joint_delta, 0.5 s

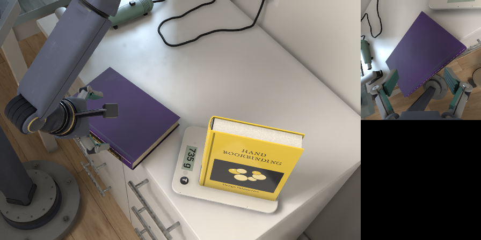R joints -3 74 -53 130 -81 -89 -138, 383 -86 72, 31 53 -79, 31 -84 -45, 96. Camera 594 -551 817, -5 56 -83, 99 16 4

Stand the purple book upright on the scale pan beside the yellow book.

R783580657277349410677485
